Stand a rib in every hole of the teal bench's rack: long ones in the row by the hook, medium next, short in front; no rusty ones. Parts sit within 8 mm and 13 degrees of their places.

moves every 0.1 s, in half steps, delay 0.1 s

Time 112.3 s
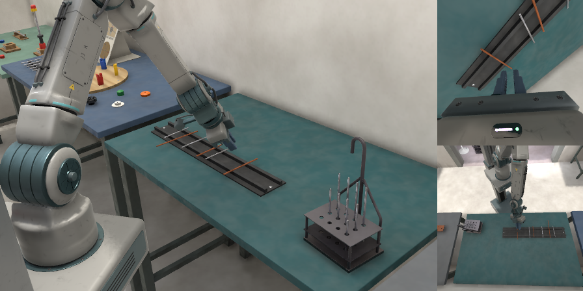C527 R497659555537584540487462592013e437536501

R436526555461446485500
R438524543466450489500
R443520532471458493500
R458518518478468495500
R472514510486478498500
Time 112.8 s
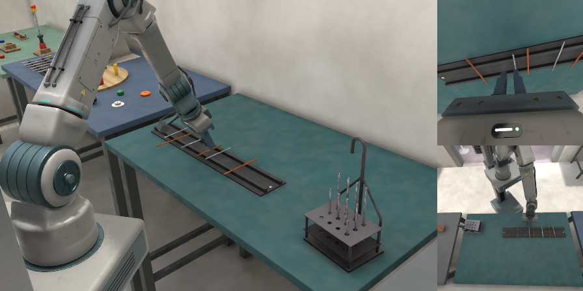C527 R481665568532591526443496582013e442540503

R484506503494488500500
hold
hold
R500500500
R500504500
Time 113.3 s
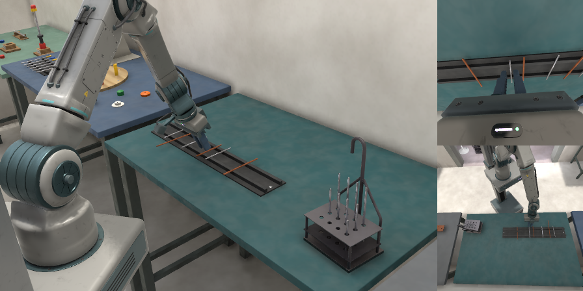C527 R478666568530592524437500578013e444542503

R502518501500502500500
R501534503
R501540503
R501538503500502500500
R502528501
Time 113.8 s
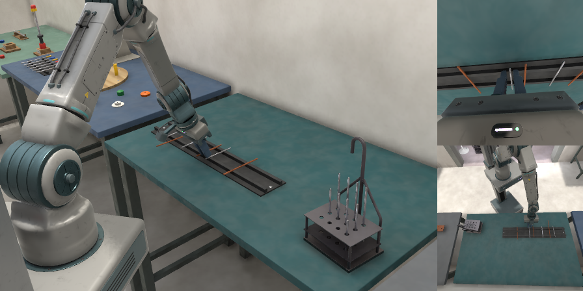C527 R479673569530592524438500578013e443546507

R500518500
R500508500
hold
hold
R500500500500500500487
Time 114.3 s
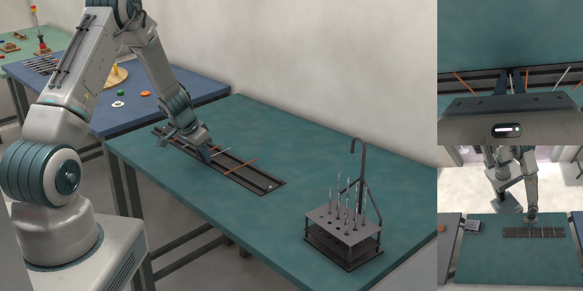C527 R479677569530592524438500579013e442549511

hold
hold
hold
R498498499
R498486499
R498472499
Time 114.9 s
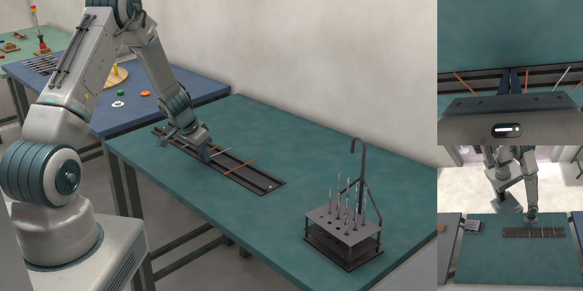C527 R479677569531592524438500579003e442549511

R496454494
R490446491
R492464493
R497488497
hold
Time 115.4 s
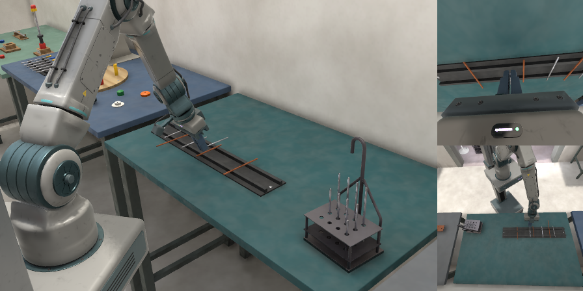C527 R477666567531592524438500579003e443541504

hold
R514494496506508502500
R530486493513516504500
R546478481523526507500
R559470469528536511500
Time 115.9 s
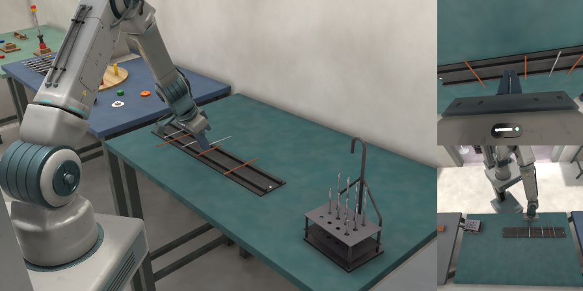C527 R480665567531592526443495582003e443540502

R564466453534544518500
R568464440537548521500
R565466431539548521500
R560468425537548523500
R555470421536548524500e544474430
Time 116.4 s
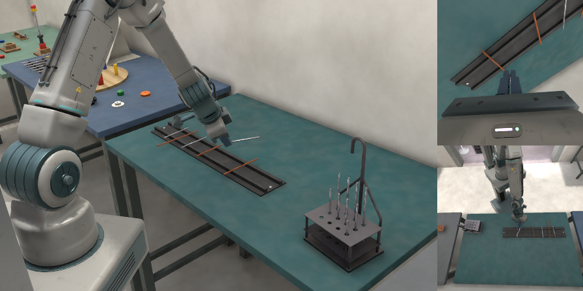C527 R497656553530585543483461590003e445533493

R553472416536548524500
R549474415534550524500
R544476416534552524500
R543476415535552522500
R541478412534552519500
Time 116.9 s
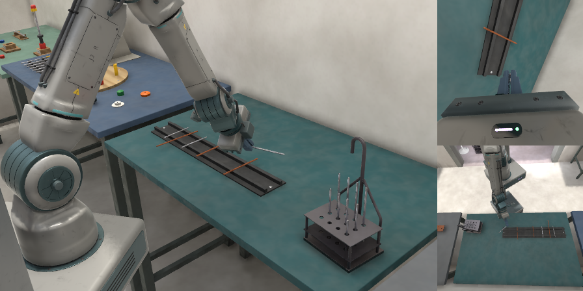C527 R511648531536576554534435568003e454527474

R541478414534554518500
R538480416534556518500
R538482416535556516500
R536482415535554516500
R534484416537554514500
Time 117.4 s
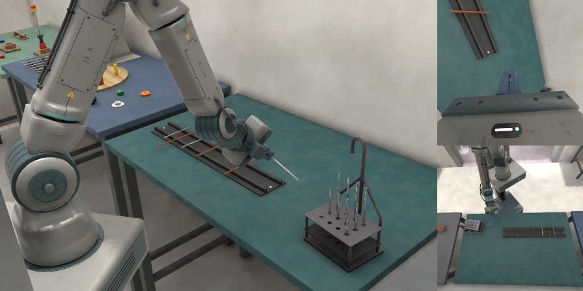C527 R522643508552565555569430517003e457524462

R533484418539554515500
R535486419542552514500
R535486419544550512500
R534488421546550513500
R536490421546548513500
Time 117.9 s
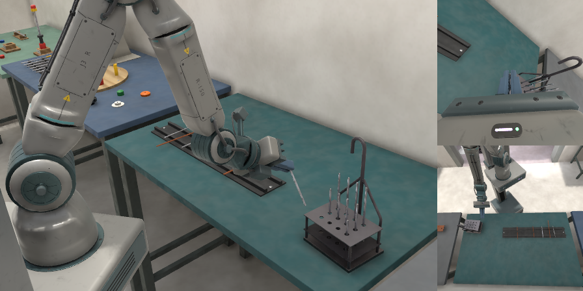C527 R531638485570553547571446455003e461524453

R538492424549544512500
R539492426549542510500
R540494435546538507500
R538498449541530505500e527518463
R533502469530522504500
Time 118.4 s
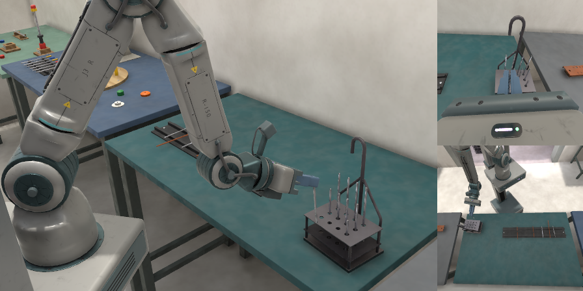C527 R541636465583542537547483413003e467527443

R525504483520514504500
R512502496510508501500
hold
R500500500
hold
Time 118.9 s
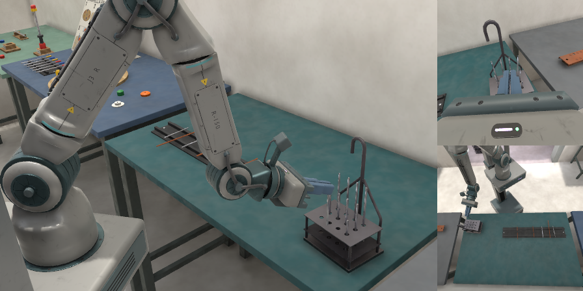C527 R547637460586538533536500407003e471530439

R502500501500500500508
R511500499
R521502501
R523502499
R521502499
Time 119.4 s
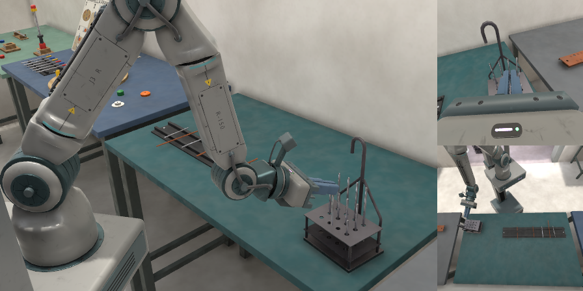C527 R550637460586538533536500407003e472531439

R513504498
R506506500
R502512501
R500520500
R500532500
